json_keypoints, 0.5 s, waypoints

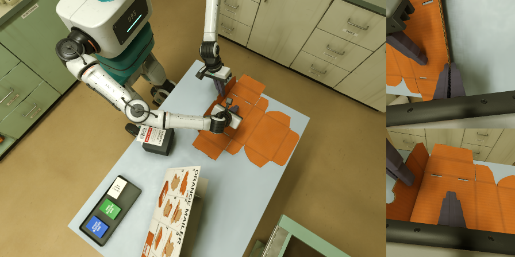R 638 7 19, 11 74 -67, 99 -13 2, 0. L 545 35 48, 34 -4 -94, -93 12 -35, 3. Base. Camera 681 -493 955, -18 31 -93, 88 47 -1
{"right": {"points": [624.9, -81.5, 99.7, 627.8, 8.0, 19.2, 647.7, 5.4, 19.6]}, "left": {"points": [504.0, 39.8, 160.5, 534.6, 36.1, 44.0, 555.7, 33.5, 51.8]}, "base": [0.0, 0.0, 0.000]}

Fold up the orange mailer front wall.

{"right": {"points": [608.6, -75.5, 111.7, 609.3, 9.9, 26.8, 629.1, 7.4, 26.8]}, "left": {"points": [491.3, 46.5, 157.8, 522.4, 42.3, 41.5, 541.3, 40.0, 48.4]}, "base": [-0.2, 0.0, 0.000]}
